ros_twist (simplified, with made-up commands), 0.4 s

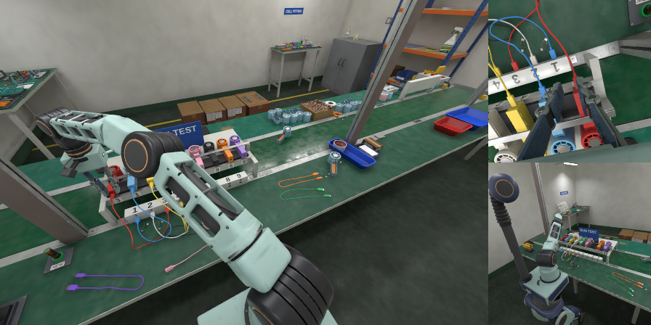R 604 368 187, -1 0 -100, 4 100 0, 26. Base. Camera -4 100 716, 67 -32 -67, -43 -90 0

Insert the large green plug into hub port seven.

twist: {linear: {x: -0.070, y: -0.225, z: 0.017}, angular: {x: -0.01, y: 0.00, z: -0.53}}
gripper: {position: 0.027}
cmd_vel: {linear: {x: 0.000, y: 0.000}, angular: {z: 0.000}}
